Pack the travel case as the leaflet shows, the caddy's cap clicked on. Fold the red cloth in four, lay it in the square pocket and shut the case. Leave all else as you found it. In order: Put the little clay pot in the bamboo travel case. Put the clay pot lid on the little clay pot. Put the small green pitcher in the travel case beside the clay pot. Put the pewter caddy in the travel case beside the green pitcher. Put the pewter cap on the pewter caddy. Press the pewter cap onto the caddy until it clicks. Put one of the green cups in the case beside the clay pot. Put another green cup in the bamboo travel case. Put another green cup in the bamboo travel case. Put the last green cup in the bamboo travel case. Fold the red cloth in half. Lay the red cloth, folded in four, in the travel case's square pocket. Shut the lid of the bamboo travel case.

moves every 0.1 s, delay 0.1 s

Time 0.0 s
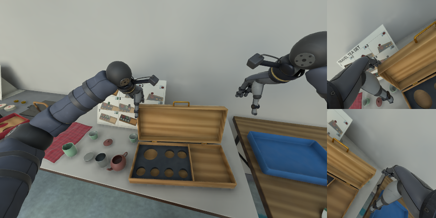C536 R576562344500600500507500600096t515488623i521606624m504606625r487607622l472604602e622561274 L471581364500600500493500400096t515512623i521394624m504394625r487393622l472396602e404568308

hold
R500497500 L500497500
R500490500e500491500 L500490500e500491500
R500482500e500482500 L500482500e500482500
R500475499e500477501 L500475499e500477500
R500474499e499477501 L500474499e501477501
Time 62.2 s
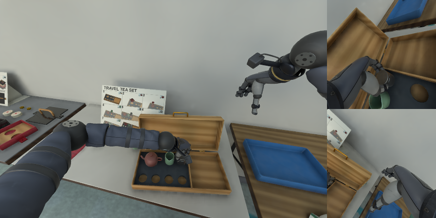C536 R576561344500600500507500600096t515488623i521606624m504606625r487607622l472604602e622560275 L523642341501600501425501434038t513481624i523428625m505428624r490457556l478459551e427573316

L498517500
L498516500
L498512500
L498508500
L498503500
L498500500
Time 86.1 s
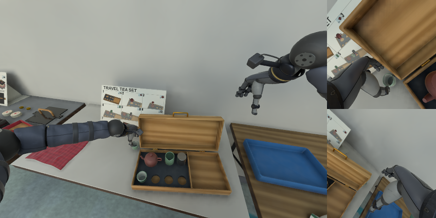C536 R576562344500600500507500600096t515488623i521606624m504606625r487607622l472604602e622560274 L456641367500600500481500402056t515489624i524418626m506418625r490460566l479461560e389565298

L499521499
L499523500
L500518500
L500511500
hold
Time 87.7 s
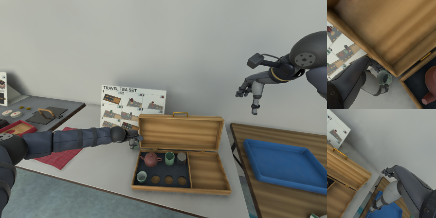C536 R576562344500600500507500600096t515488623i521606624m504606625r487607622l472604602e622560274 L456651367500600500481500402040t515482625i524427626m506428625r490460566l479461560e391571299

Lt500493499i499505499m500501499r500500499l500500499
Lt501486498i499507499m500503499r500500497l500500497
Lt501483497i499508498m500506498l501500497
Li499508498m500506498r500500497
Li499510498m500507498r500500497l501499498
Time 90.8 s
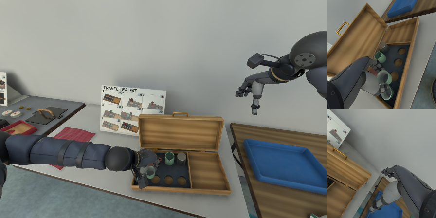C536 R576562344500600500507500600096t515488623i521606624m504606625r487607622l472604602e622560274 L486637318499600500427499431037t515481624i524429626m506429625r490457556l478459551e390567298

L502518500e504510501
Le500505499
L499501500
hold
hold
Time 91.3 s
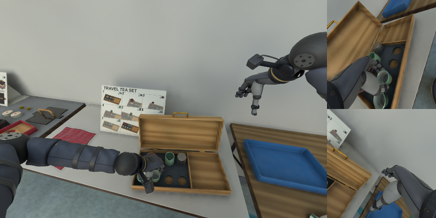C536 R576562344500600500507500600096t515488623i521606624m504606625r487607622l472604602e622560274 L489644319499600500425500434037t515481624i524429626m506429625r490457556l478459551e394572300

L500501500
L499502499t503484497
L499503499
L500504500
L500505500
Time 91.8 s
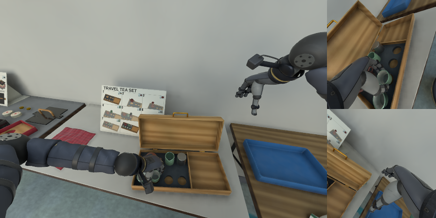C536 R576562344500600500507500600096t515488623i521606624m504606625r487607622l472604602e622560274 L489645318499600500425500434037t516481624i524429626m506429625r490457556l478459551e393572300

L500505500
L500505500
L500504500
L500504500
L500505500
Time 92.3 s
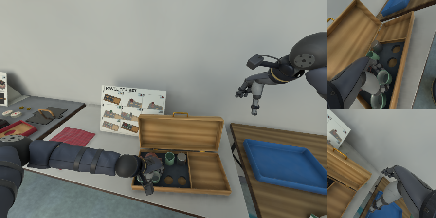C536 R576562344500600500507500600096t515488623i521606624m504606625r487607622l472604602e622560274 L489648319499600500425500434037t516481624i524429626m506430625r490457556l478459551e394574300

L500505499
L500505499
L500504500
L500500500
Lt500484497i499509498
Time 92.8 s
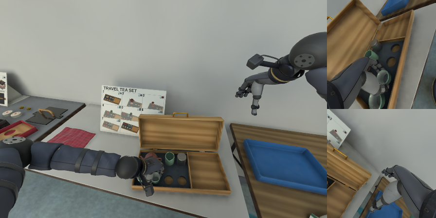C536 R576562344500600500507500600096t515488623i521606624m504606625r487607622l472604602e622560274 L489650319500600500425500434037t516481624i524429626m506430625r490457556l478459551e394575300

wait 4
Lt501485497i499508498
Lt501493499i500504499m500503499
Lt500501500i500499500m500499500
Lt500502500i500498500m500498500
Lt500503500i500497500m500497500
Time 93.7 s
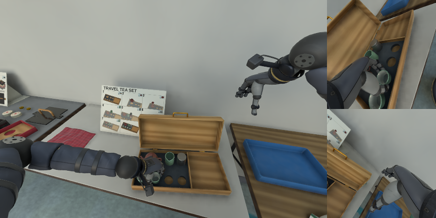C536 R576562344500600500507500600096t515488623i521606624m504606625r487607622l472604602e622560274 L489650319499600500425500434039t515483624i525428625m507429625r490457556l478459551e394575300

Lt500503500i500496500m500496500
Lt500504500i500494500m500494500r500502502l500501502
Lt500502500m500495500r500503504l500501503
Li499497500m500496500r500502507l501502506
Lt500499500l500500504
Lr500500503l500501502
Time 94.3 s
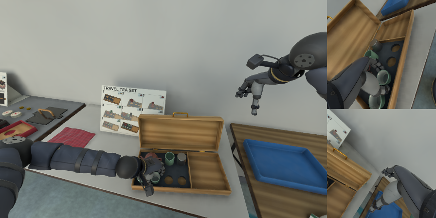C536 R576562344500600500507500600096t515488623i521606624m504606625r487607622l472604602e622560274 L489650319499600500425500434050t515487624i524421625m507422625r490460560l478460554e394575300

Lr500500502l500500502
Lr500500502
L500494500r500500502
L500486500r500500502l500500502
L495477502500498499500
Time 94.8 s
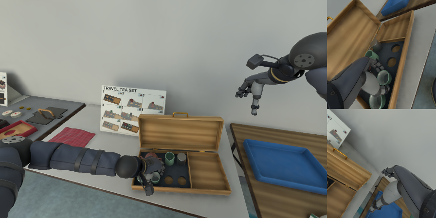C536 R576562344500600500507500600096t515488623i521606624m504606625r487607622l472604602e622560274 L489648319499600500425500434050t515486624i524421625m507421625r490459565l478460558e394575300

L488471506499494498500
L477467512498489497500l501500501
L466467517498486497500
L459469520497484496500e470476473
L457470522497483496500
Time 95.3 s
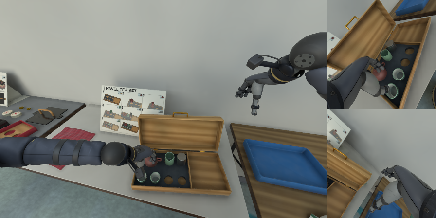C536 R576562344500600500507500600096t515488623i521606624m504606625r487607622l472604602e622560274 L478632324504600498437501422050t515486624i524421625m507421625r490459566l479461560e384566294

L457472522498483496500
L456474523499484496500
L455477523499484496500
L456479522499484496500
L462487519499487496500
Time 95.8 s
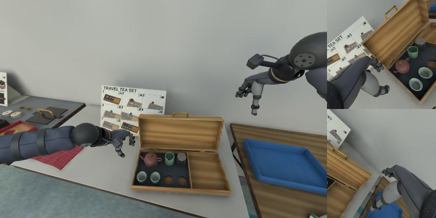C536 R576562344500600500507500600096t515488623i521606624m504606625r487607622l472604602e622560274 L455618337513599497464502407050t515486624i524421625m507421625r490459566l479461560e371558277

L471497515499490497500
L483502509500493498500
L493501504
hold
hold
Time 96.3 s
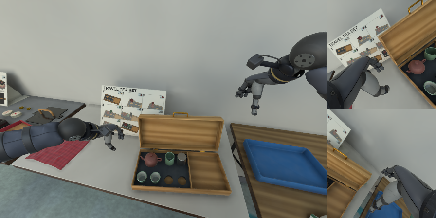C536 R576562344500600500507500600096t515488623i521606624m504606625r487607622l472604602e622560274 L444616342518598499477503403050t515486624i524421625m507421625r490459566l479461560e367558270

hold
hold
hold
L501500500
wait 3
B505500500
B518500500
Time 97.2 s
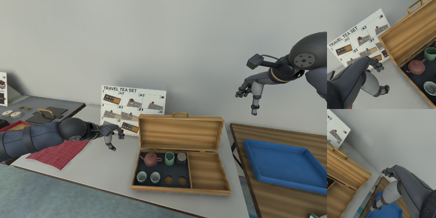C536 R576562344500600500507500600096t515488623i521606624m504606625r487607622l472604602e622560274 L445616342517598499477503403050t515486624i524421625m507421625r490459566l479461560e367558270

L500501501 B532500500
B538500500
B533500500
B518500500
hold
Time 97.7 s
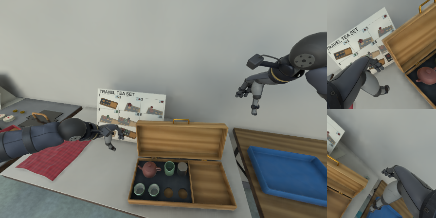C536 R576563343500600499507501600096t515488623i521606624m504606625r487607622l472604602e622560272 L445617342517598498477502403050t515486624i524421625m507421625r490459566l479461560e367558268

hold
hold
hold
hold
hold
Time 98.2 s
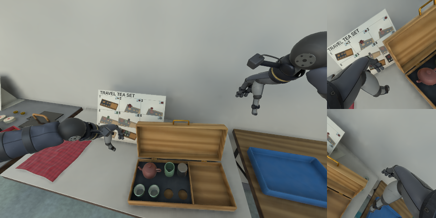C536 R576561344500600501507499600096t515488623i521606624m504606625r487607622l472604602e622560276 L445616343517598500477504403050t515486624i524421625m507421625r490459566l479461560e367558272

hold
hold
hold
hold
hold
